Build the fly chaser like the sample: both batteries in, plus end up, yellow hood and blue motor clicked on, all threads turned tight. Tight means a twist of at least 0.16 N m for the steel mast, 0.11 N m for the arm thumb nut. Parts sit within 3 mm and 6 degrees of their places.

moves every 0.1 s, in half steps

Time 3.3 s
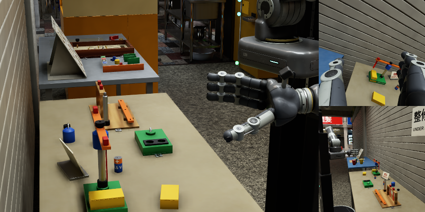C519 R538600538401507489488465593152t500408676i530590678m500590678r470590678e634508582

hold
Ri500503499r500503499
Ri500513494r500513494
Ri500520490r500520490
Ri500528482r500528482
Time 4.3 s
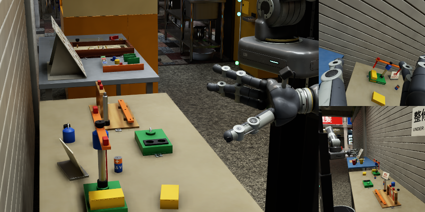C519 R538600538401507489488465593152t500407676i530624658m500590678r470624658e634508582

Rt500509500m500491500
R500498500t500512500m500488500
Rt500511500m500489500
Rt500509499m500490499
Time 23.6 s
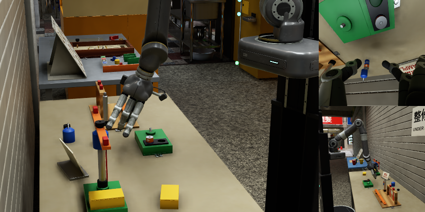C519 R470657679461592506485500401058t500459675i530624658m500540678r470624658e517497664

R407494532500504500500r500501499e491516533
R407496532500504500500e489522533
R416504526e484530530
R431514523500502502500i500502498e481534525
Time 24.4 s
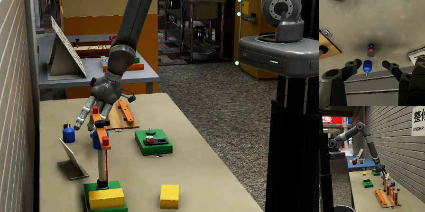C519 R443661688461592507482500402058t500459675i530623659m500540678r470625657e511508674

hold
hold
R502512502t500504501i500502498m500496500
R505524503m500495500
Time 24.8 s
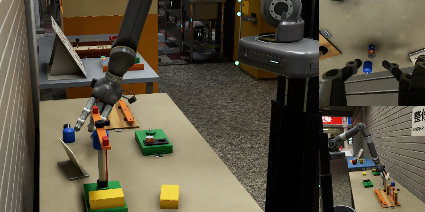C519 R443663688461592507482500402055t500460676i530623659m500538678r470625657e511509674

R505534503t500505500m500495500
R502534502t500505500m500495500
R502530500t500506500m500495500
R500520500m500495500
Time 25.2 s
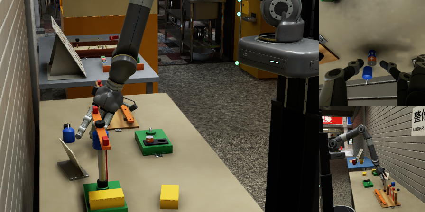C519 R444670689461592507482500402043t500466676i530622659m500532678r470625657e508515674

R500510500t500505500m500495500
Rt500505500m500495500
Rt500505500m500495500
Rt500505500m500495500
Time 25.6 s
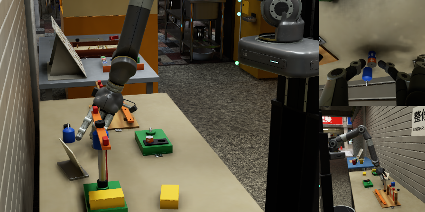C519 R444671689461592507482500402032t500471676i530622659m500527678r470625657e507516673

Rt500505500m500495500
Rt500505500m500495500
Rt500505500m500495500
Rt500505500m500495500
Rt500502499m500496499
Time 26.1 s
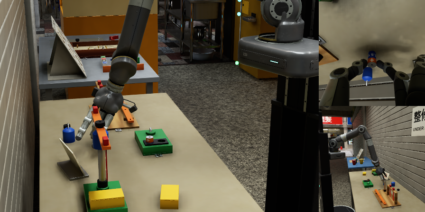C519 R444671689461592507482500402023t500476676i530622659m500522679r470625657e507516673

Rt500507497i500500499m500488495r500496503
Rt500512495i500496503m500480492r500493506
Rt500514495i500493506m500478491r500493506
R500496500t500514495i500493505r500492506
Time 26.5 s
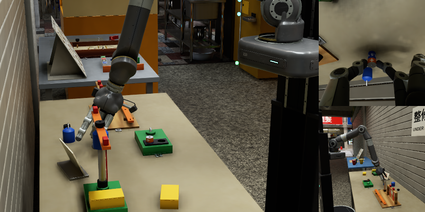C519 R444671689461592507482500402020t500477675i530615665m500520678r470619662e507516673

R502480500t500514495i500495504r500492506
R508462498i500496503r500492506
R527444494500496500500i500494504r500492505
R550436487500490498500i500497502r500492505
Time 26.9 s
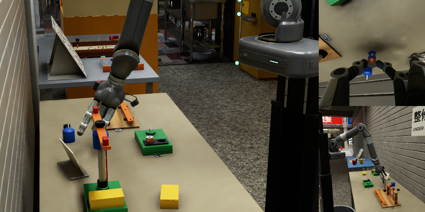C519 R446663688461592507483500401020t500477675i530610669m500520678r470610668e511509673

R572448483500486498500r500492505
R590468479500482498500i500499501r500492505
R597484475500480500500
R599490475500480500500e526468505
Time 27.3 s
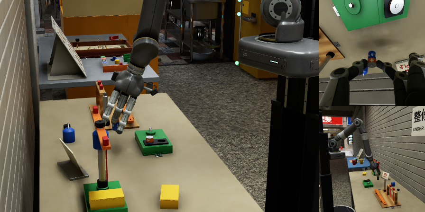C519 R465655684461592502496500400020t500477675i530607671m500520678r470601674e519496674

R599492475500480498500i500501500e524474507
R599492477500480498500e521478504
R597494477500482500500e516482501
R595498476500482500500e511490502
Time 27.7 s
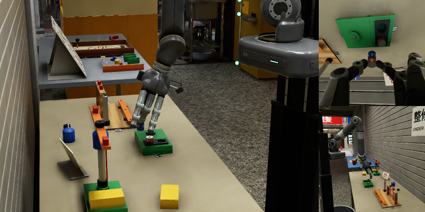C519 R487653678461592496510500401020t500477675i530607671m500520678r470599675e524491674

R585510478498482500500e497506503
R570522483498486500500e480522504
R543530489500492500500e472532504
R518530496
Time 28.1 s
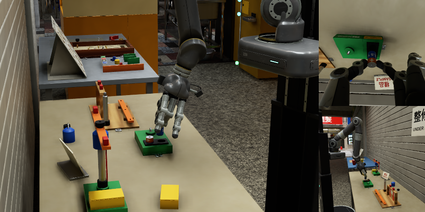C519 R502657674461592492521500402020t500477675i530607671m500520678r470599675e520495674

R506520499
R500506500
hold
hold
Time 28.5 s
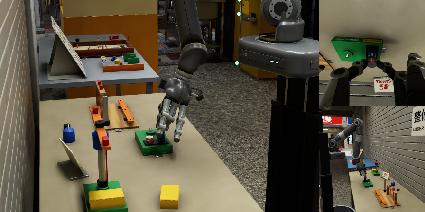C519 R502660674461592492521500402020t500477675i530607671m500520678r470599675e518498675

R500502500
R500506500
R502510500
R502514500
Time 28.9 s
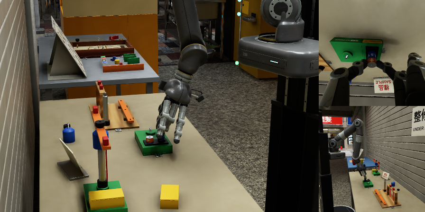C519 R503661674461592492521500402020t500477675i530607671m500520678r470599675e517499675

R500518500
R500520500
R500520500
R500522500
